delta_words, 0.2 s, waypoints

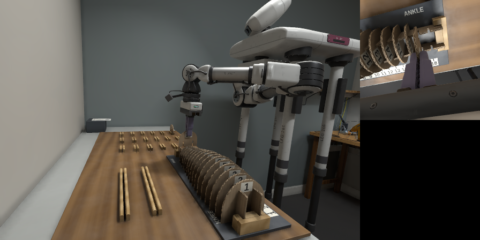R 42 157 694, -1 100 0, -31 0 95, 3. Base. Camera 286, 1 16 99, 100 -5 0

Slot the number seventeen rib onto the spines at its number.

R down 10 tipaway 0 close 3 B500500500
